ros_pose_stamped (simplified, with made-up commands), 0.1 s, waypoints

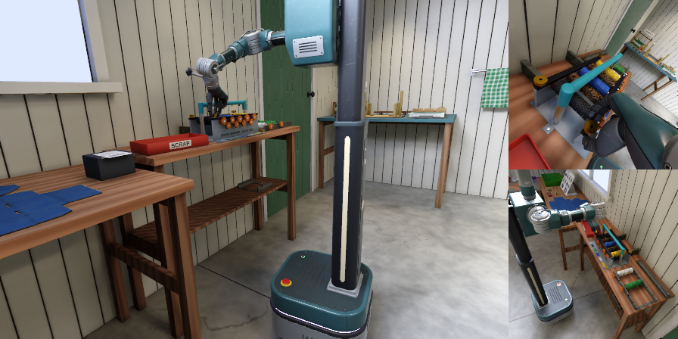R 522 -1 952, 17 3 -99, 12 -99 0, 35, tips 15 22 124, 24 72 125, 6 72 125, -10 40 66, -21 39 59. Base. Camera -283 1073 1015, 47 -84 -25, -88 -48 -4
pose: {position: {x: 0.5221, y: -0.0012, z: 0.9519}, orientation: {x: -0.995, y: -0.060, z: -0.085, w: 0.008}}
gripper: {position: 0.0350}
thumb: {thumb_x: 0.0146, thumb_y: 0.0219, thumb_z: 0.1243}
index: {index_x: 0.0240, index_y: 0.0721, index_z: 0.1251}
middle: {middle_x: 0.0063, middle_y: 0.0717, middle_z: 0.1253}
ring: {ring_x: -0.0101, ring_y: 0.0400, ring_z: 0.0657}
little: {little_x: -0.0213, little_y: 0.0387, little_z: 0.0595}
base: {forward: 0.0000, left: 0.0000, turn_left: 0.000}

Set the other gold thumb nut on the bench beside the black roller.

pose: {position: {x: 0.5221, y: -0.0018, z: 0.9519}, orientation: {x: -0.995, y: -0.060, z: -0.079, w: 0.006}}
gripper: {position: 0.0330}
thumb: {thumb_x: 0.0147, thumb_y: 0.0241, thumb_z: 0.1243}
index: {index_x: 0.0240, index_y: 0.0701, index_z: 0.1251}
middle: {middle_x: 0.0063, middle_y: 0.0692, middle_z: 0.1253}
ring: {ring_x: -0.0102, ring_y: 0.0399, ring_z: 0.0658}
little: {little_x: -0.0210, little_y: 0.0387, little_z: 0.0595}
base: {forward: 0.0001, left: -0.0001, turn_left: 0.000}
